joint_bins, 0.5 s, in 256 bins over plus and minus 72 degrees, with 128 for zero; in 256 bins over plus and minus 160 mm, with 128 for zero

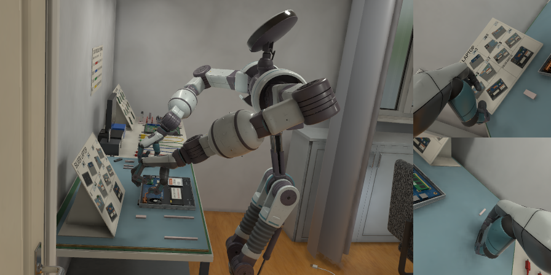R joints 98 64 -120 124 27 -46 75, 557 -241 36, 0 -1 -100, 97 26 0, 25, tips 21 26 153, 22 90 155, 9 55 93. L joints 5 101 -24 128 3 -29 76, 559 456 167, 37 17 -91, -90 33 -30, 16, tips 24 -32 133, 26 -84 135, 9 -54 93. Torso joints 545. Base. Camera 535 1868 751, -13 -96 -25, -99 10 11

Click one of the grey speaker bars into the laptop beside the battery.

128 128 128 128 128 128 128 12 128 136 128 128 127 128 128 128 128 128 128 128 128 128 128 128 37 128 128 128 128 128 128 128 128 128 128 128 128 128
